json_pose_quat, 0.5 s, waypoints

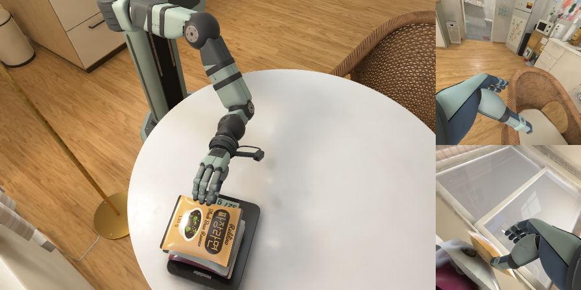R 619 -491 867, 30 -82 -49, 16 -46 87, 51, tips 12 6 105, 18 70 105, 3 70 105, -11 71 102. L 493 378 944, 84 -19 -51, -8 -97 23, 81, tips 13 10 103, 18 -89 104, 3 -89 105, -11 -90 102. Camera 846 -689 1449, -41 44 -80, 79 61 -7
{"right": {"position": [0.619, -0.491, 0.867], "rotation": [0.499, 0.849, 0.146, 0.089], "gripper": 0.051, "thumb": [0.012, 0.006, 0.105], "index": [0.018, 0.070, 0.105], "middle": [0.003, 0.070, 0.105], "ring": [-0.011, 0.071, 0.102]}, "left": {"position": [0.493, 0.378, 0.944], "rotation": [0.120, 0.867, 0.022, 0.482], "gripper": 0.081, "thumb": [0.013, 0.010, 0.103], "index": [0.018, -0.089, 0.104], "middle": [0.003, -0.089, 0.105], "ring": [-0.011, -0.090, 0.102]}}

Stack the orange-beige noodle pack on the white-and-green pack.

{"right": {"position": [0.600, -0.439, 0.884], "rotation": [0.488, 0.856, 0.145, 0.089], "gripper": 0.057, "thumb": [0.012, 0.003, 0.105], "index": [0.018, 0.075, 0.105], "middle": [0.003, 0.075, 0.105], "ring": [-0.011, 0.076, 0.102]}}
